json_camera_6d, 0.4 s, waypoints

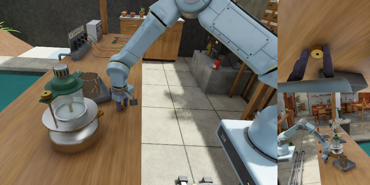R -84 69 698, -5 84 55, -58 42 -70, 35. Base. Camera 460, 5 -83 -55
{"arm": {"position": [-0.084, 0.069, 0.698], "rotation": [0.814, 0.351, -0.464, -0.579, 0.422, -0.697], "gripper": 0.035}, "base": [0.000, 0.000, 0.000]}

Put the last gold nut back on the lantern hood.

{"arm": {"position": [-0.084, 0.068, 0.697], "rotation": [0.814, 0.351, -0.464, -0.579, 0.422, -0.697], "gripper": 0.017}, "base": [0.000, 0.000, 0.000]}
